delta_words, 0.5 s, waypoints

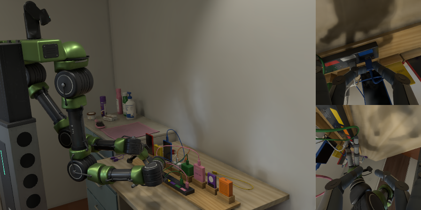R -84 638 1460, -37 45 81, -70 43 -57, 66, tips 0 -21 146, 12 103 128, -12 21 146. L -62 690 1631, 46 79 40, -30 -29 91, 55, tips 0 16 144, 12 -104 128, -12 -8 141. Base. Camera 748, -1 23 97, 100 5 0

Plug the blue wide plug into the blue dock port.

R right 1 tipaway 0 open 1t500500500i500500500m500500500 L down 14 away 1 cw 1 tipleft 1 close 15t500480491i500500500m500520490 B500500500
